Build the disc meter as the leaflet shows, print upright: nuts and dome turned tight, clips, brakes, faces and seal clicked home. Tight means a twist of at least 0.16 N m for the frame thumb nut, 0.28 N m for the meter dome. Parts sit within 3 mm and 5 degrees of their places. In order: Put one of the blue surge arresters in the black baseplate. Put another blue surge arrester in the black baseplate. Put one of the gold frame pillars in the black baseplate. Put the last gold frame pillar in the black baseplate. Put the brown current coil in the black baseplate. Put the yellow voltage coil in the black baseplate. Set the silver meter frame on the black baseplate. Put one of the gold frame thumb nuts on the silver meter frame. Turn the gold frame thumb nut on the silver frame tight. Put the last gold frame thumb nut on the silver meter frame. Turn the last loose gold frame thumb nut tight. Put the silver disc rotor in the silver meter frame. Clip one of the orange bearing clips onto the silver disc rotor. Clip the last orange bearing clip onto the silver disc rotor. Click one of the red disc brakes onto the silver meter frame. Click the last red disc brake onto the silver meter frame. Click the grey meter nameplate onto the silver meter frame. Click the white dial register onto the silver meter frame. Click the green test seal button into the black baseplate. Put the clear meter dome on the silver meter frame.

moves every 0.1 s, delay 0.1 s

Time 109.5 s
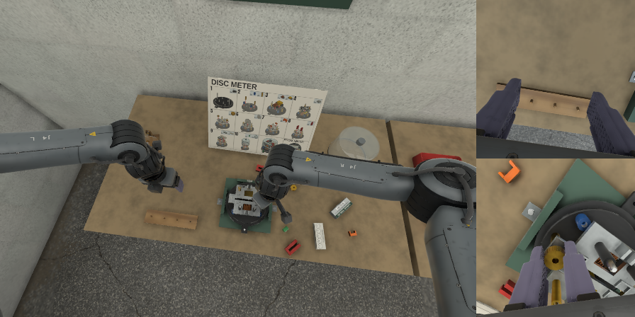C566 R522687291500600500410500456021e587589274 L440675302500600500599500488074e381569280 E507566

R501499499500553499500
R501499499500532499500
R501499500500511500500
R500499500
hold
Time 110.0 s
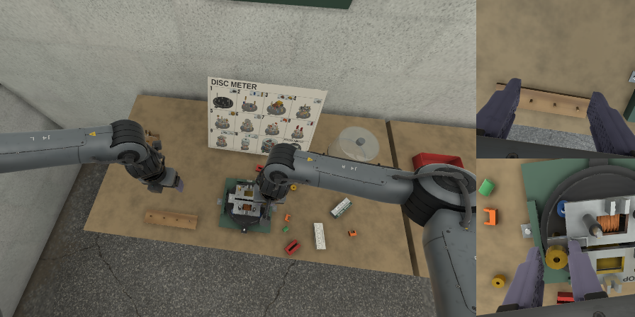C566 R523687291500600500400500505029e588592272 L440675302500600500599500488074e381569280 E507566

hold
hold
R500501500500475500500e497492504
R500501500500451500500
R500500501500443500500
R499500500500442500500e495485506
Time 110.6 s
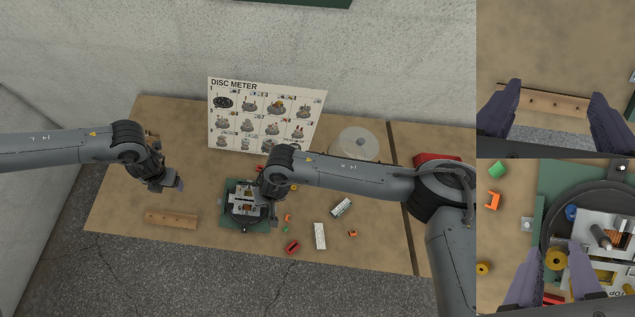C566 R522687291500600500409500458029e587588274 L440675302500600500599500488074e381569280 E507566

R500500500500442500500
R500500500500442500500
R500500500500443500500e495484505
R500500500500442500500
R500500500500442500500
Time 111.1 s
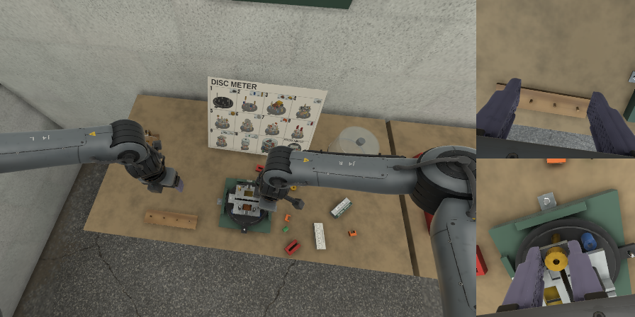C566 R522687291500600500486500401029e584581277 L440675302500600500599500488074e381569280 E507566

R500500500500443500500e492483505
R500499500500442500500
R500499500500442500500
R499500500500443500500
R500500500500442500500e494492502
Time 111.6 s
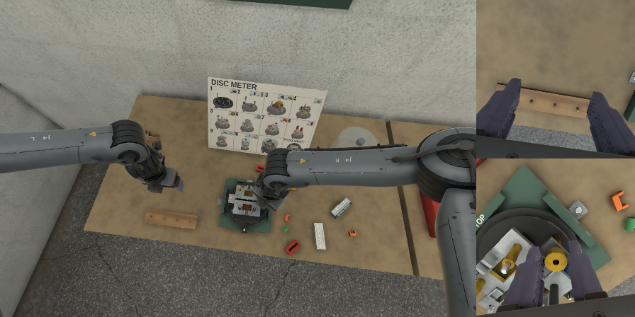C566 R522687291500600500588500453029e579571280 L440675302500600500599500488074e381569280 E507566

R500500500500442500500e497496501
R500500499500442500500e499498500 Le499501500
R500500499500442500500e503502499
R500499501500443500500e503503499
R500500501500443500500e500500500
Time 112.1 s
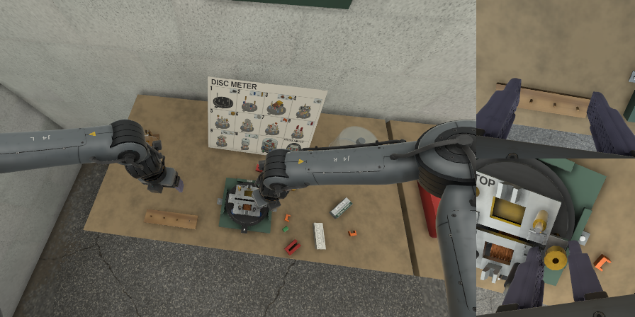C566 R522687291500600500581500558029e579571280 L440675302500600500599500488074e381569280 E507566

R500500500500442500500e499499500
R500500499500442500500e499502500
R500500500500442500500e499501500
R500501500500442500500e500502500
R500500500500442500483
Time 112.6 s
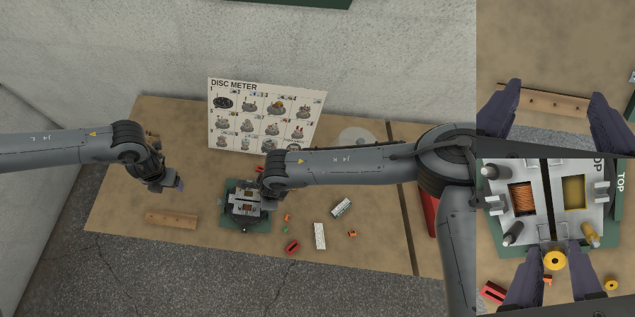C566 R522688291500600500484500599029e578571280 L440676302500600500599500488074e381569280 E507566

R500500500499442500500
R500499501500451500500
R500500500500492500500
R500500500500535500500
R500500500500554500500
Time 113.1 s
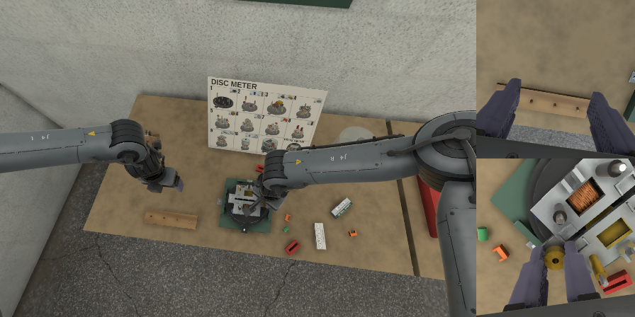C566 R522687291500600500432500573021e577568280 L440675302500600500599500488074e381568280 E507566

R500500500500558500500
R500500500500558500500
R500500500500558500500
R500500500500558500500
R500499501500558500500
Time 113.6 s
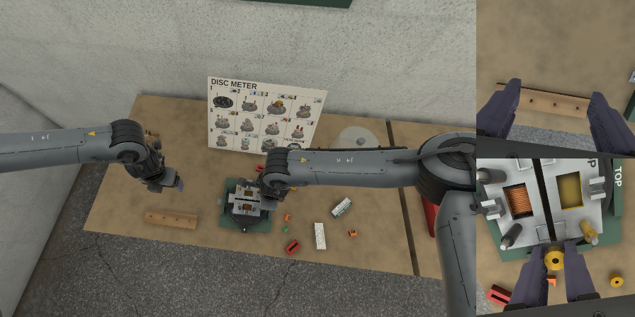C566 R522687291500600500535500594021e583578278 L440675302500600500599500488074e381568280 E507566

R500499501500557500500
R500499501500558500500
R500499501500558500500
R500499501500558500500e504511495
R500499501500558500500
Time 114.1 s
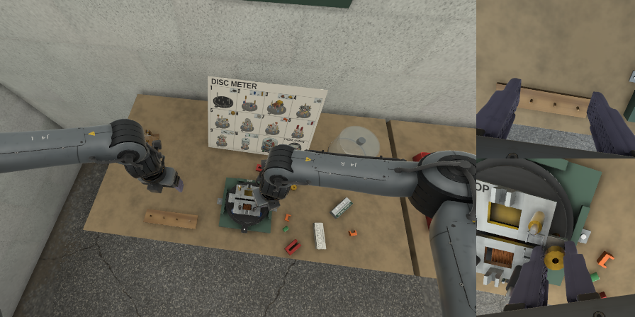C566 R522687291500600500599500510021e587587275 L440675302500600500599500488074e381568280 E507566

R500499501500558500500e503509496
R500499501500557500500e500502500
R501499501500558500500e500500500
R501499501500558500500e499498501
R501499501500557500500e498499501
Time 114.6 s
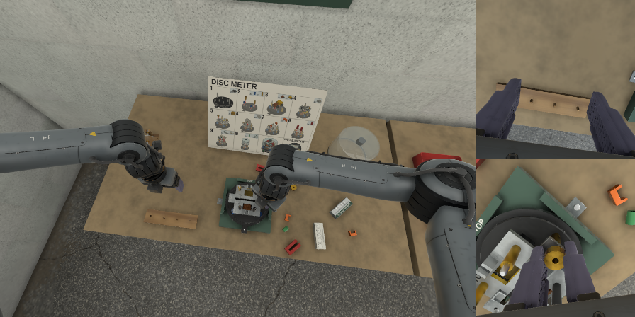C566 R522687291500600500553500415021e587589274 L440675302500600500599500488074e381569280 E507566

R501499501500558500500e498499501
R501499500500558500500e499500500
R501499500500558500500e498499501
R501499500500558500500e499499501
R501499500500558500500e499498501
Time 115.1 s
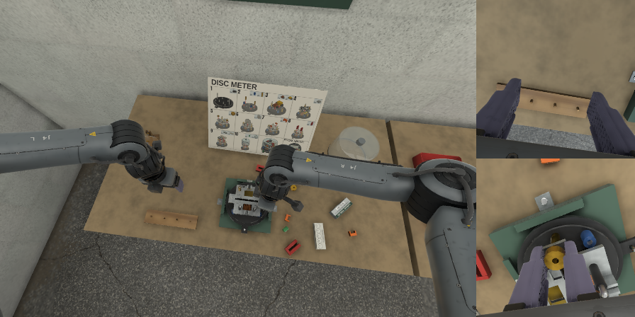C566 R522687291500600500457500409021e587589274 L440675302500600500599500488074e381569280 E507566

R501499500500558500510
R501499500500557500508
R501499500500554500500e502510496
R501499500500533500500
R500499500500511500500
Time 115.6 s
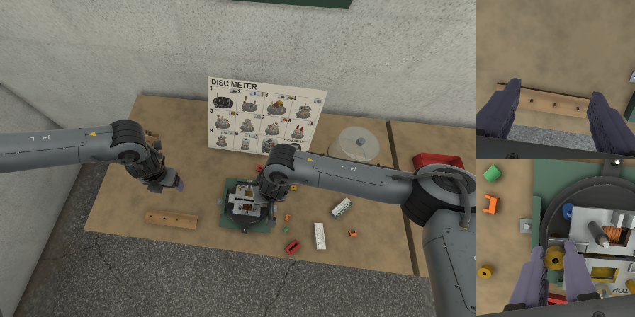C566 R522687291500600500400500501023e588593272 L440675302500600500599500488074e381569280 E507566

hold
hold
R500500499
hold
hold
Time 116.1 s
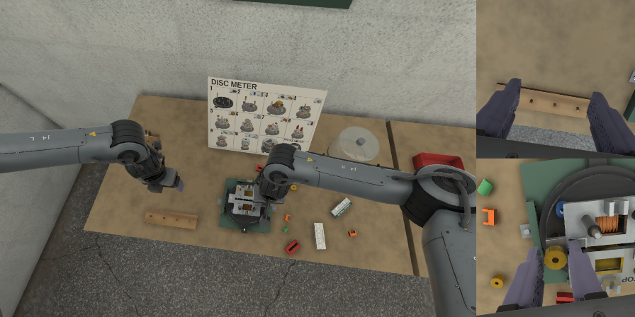C566 R522687291500600500400500505029e588593272 L440675302500600500599500488074e381569280 E507566

hold
R500500500500476500500
R500500500500451500500
R500500501500443500500e496486506
R500500500500442500500
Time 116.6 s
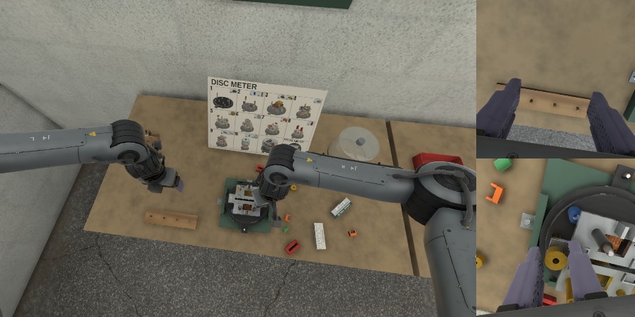C566 R522687291500600500409500458029e587591273 L440675302500600500599500488074e381569280 E507566

R500500500500442500500
R500500500500443500500e494485506
R500500500500442500500
R500499500500442500500
R500500500500442500500e491484506
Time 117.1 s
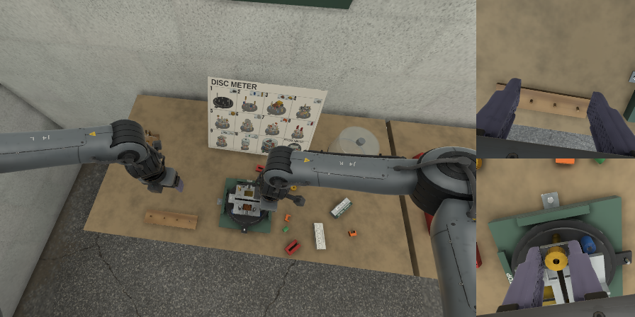C566 R522687291500600500508500400029e585581276 L440675302500600500599500488074e381569280 E507566

R500500500500442500500
R500499500500443500500
R500500500500443500500e490483505
R499500500500442500500
R499500500500442500500
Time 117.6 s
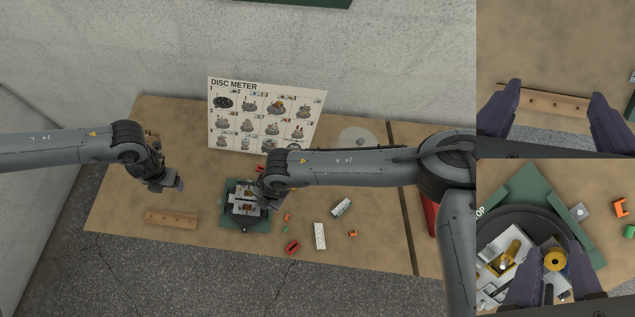C566 R522687291500600500593500463029e579572279 L440675302500600500599500488074e381569280 E507566

R500500500500442500500e497493501
R500500500500442500500e500500500
R501500500500443500500e500500500
R500500500500442500500
R500499500500442500500
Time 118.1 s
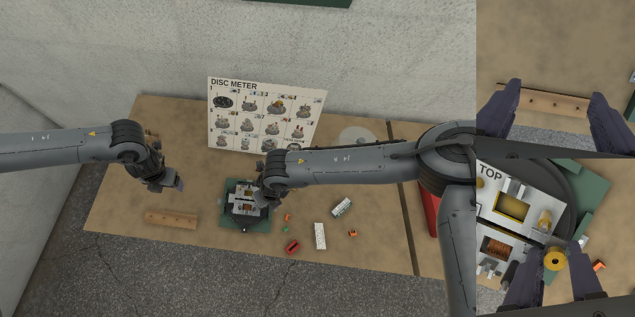C566 R522687291500600500574500567029e577568280 L440675302500600500599500488074e381568280 E507566

R500500500500443500500
R500500500500443500500
R500500500500442500500
R500500500500442500500
R500500500499442500483
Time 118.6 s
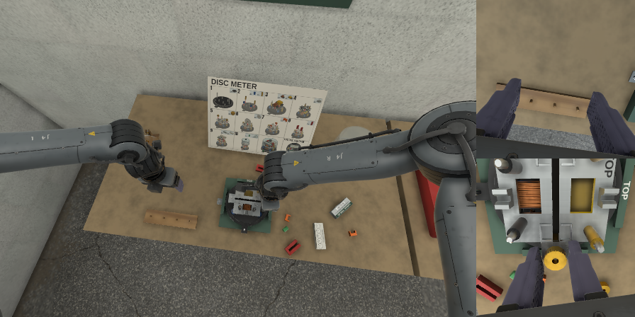C566 R522687291500600500473500596029e569560282 L440675302500600500599500488074e381568280 E507566

R500500500499442500500
R500499500500451500500e531530497
R500499500500492500500e549550493
R504501500500536500500
R501501501500554500500
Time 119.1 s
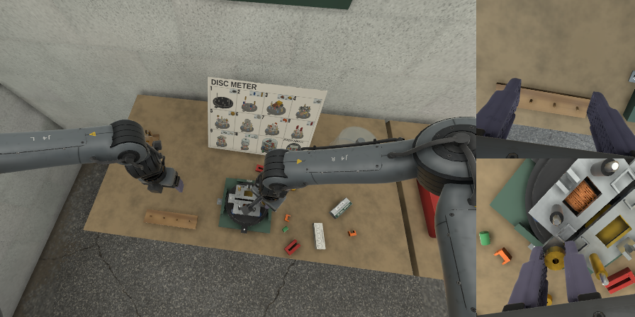C566 R522687291500600499440500580022e578571280 L440676302500600500599500488074e381569280 E507566

R501501501500558500500
R501501500500559500500
R501501500500559500500
R501501500500559500500
R501501500500558500500e505513496
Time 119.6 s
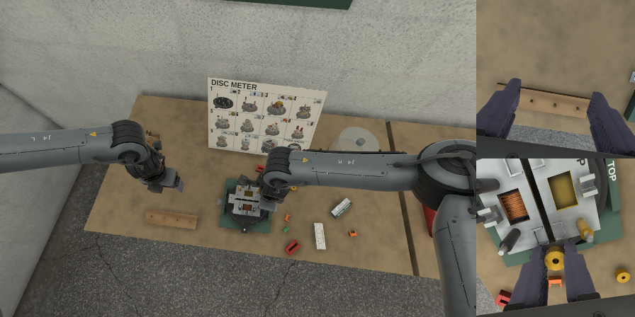C566 R522687291499600500545500589022e585581277 L440676302500600500599500488074e381569280 E507566

R501500500500558500500
R501500500500558500500
R501500500500558500500
R500500500500558500500
R500500500500558500500e502512496
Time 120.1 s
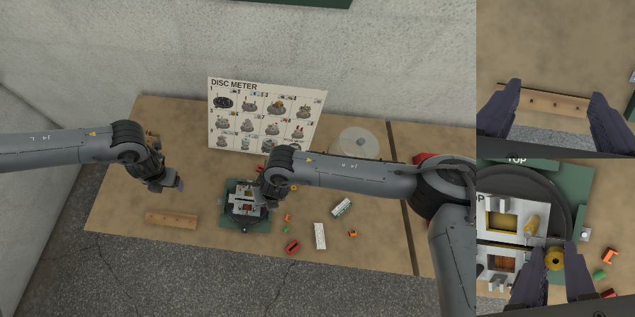C566 R522687291500600500600500499022e587589274 L440675302500600500599500488074e381569280 E507566

R500500500500558500500e501502499
R500500500500557500500e499501500
R500500500500558500500e499498501
R500500500500558500500e500500500
R500500500500558500500e499498501
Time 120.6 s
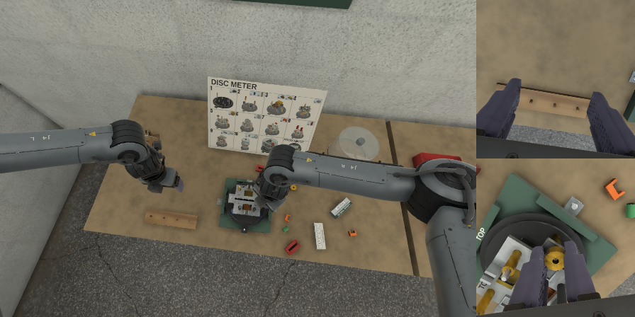C566 R522687291500600501553500415022e587590274 L440675302500600500599500488074e381569280 E507566

R500500500500558500500e500500500
R500500500500558500500e499499501
R500500500500558500500e500501500
R500500500500558500500e498499501
R500500501500558500500e500500500
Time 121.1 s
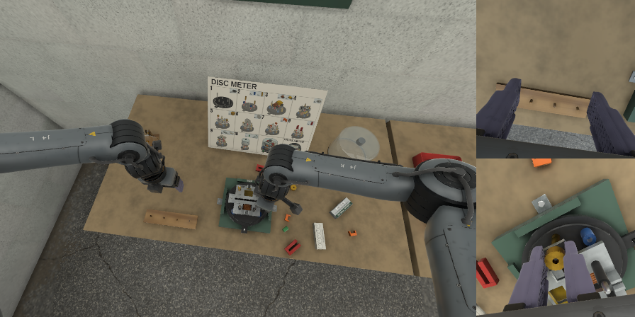C566 R522687291501600500439500421022e587589274 L440675302500600500599500488074e381569280 E507566

R500500501500557500510e500499500
R500500501500557500508e501502499
R500500501500554500500
R500500501500534500500
hold
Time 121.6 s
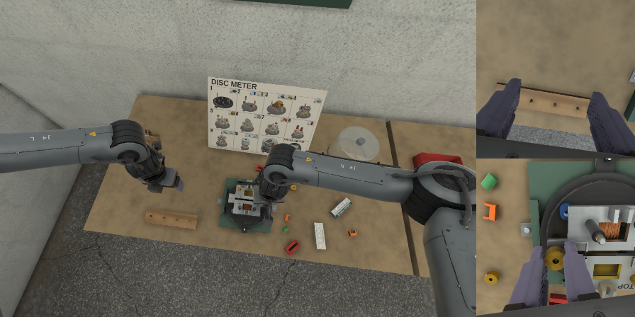C566 R522687291500600500400500501023e587591273 L440675302500600500599500488074e381569280 E507566

R500500500500502500500
R500500499500500500500
hold
hold
R500500500500475500500
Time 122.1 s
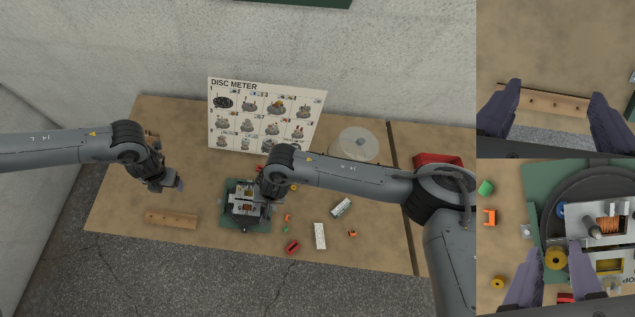C566 R522687291500600500400500505030e587592273 L440675302500600500599500488074e381569280 E507566

R500500500500451500500e497487505
R500500500500443500500
R500500500500442500500
R500500500500442500500e496484506
R500500500500442500500
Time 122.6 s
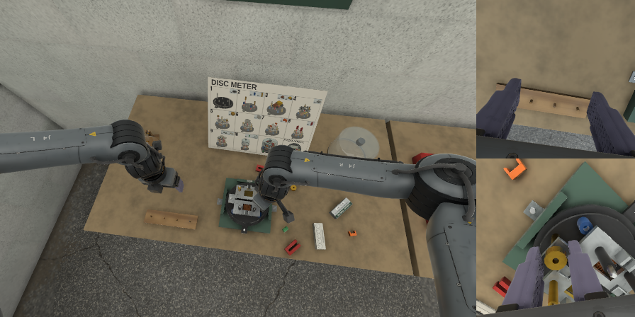C566 R522687291500600500445501417030e585584276 L440675302500600500599500488074e381569280 E507566

R500499500500442500500
R500499500500442500500e494483505
R500500500500442500500
R500500501500442500500
R499500500500443500500e490483505
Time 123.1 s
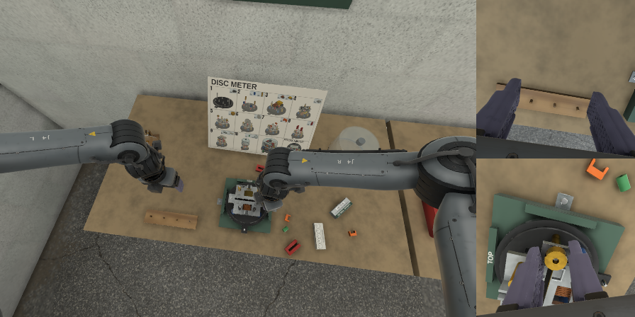C566 R522687291500600501550500414030e582576278 L440675302500600500599500488074e381569280 E507566

R500500500500443500500
R500500500500442500500
R500500500500442500500e494493502
R500500500500442500500e500500500
R500500500500442500500e499498500
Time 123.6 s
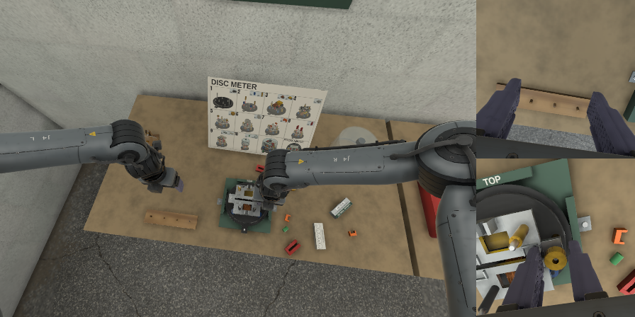C566 R522687291500600500600500507030e578570280 L440675302500600500599500488074e381569280 E507566

R500499500500442500500e500500500
R500499501500442500500e502501499
R500501499500442500500e500502500
R500500500500442500500e499501500
R500500499500442500500e499503500
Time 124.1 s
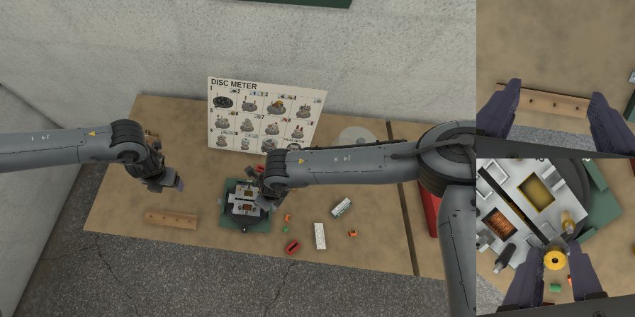C566 R522687291500600500538500592030e578570280 L440675302500600500599500488074e381569280 E507566

R500499500500443500500e500499500
R500501500500443500500e500503500
R500500500500442500482
R500500500500442500500
R500500501500450500500
